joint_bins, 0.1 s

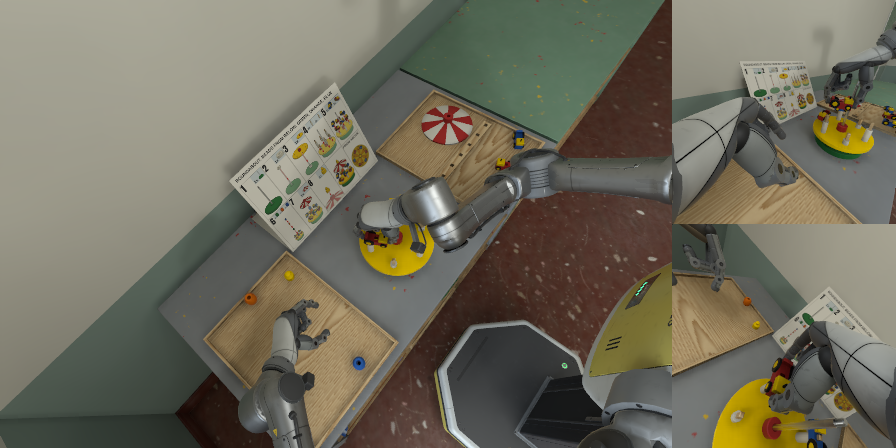R joints 46 14 -54 110 19 -91 51, 589 81 192, 3 1 -100, 91 42 3, 36, tips 12 13 134, 16 81 135, 7 49 67, -11 46 60. L joints 18 70 -26 106 115 -41 -7, 568 314 173, -15 -64 -75, -89 41 -18, 31, tips 13 -18 134, 17 -84 135, 7 -47 80, -11 -44 71. Torso joints 822. Base. Camera 340 355 1013, 38 -26 -89, -75 -65 -13

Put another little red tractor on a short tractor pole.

121 131 122 132 121 133 127 52 128 128 128 128 128 128 128 128 128 128 128 128 128 128 128 128 128 128 128 78 128 128 128 128 128 128 128 128 128 128 128 128 128 128 128 128
